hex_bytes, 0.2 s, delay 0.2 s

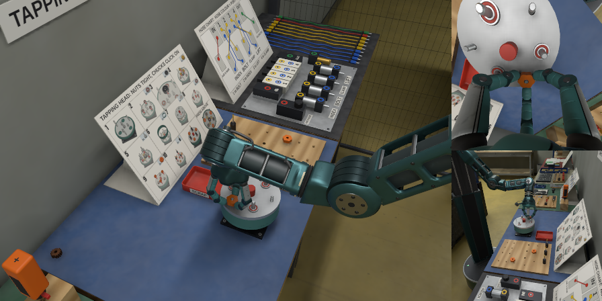R 11 750 635, 1 100 -1, -36 -1 -93, 28, tips 0 -23 151, 19 11 151, -19 11 151. Base. Camera 846, 0 68 73, 100 1 0

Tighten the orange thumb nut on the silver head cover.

8008008007F18192CFEAF8008008007F38027F9800800800800800800
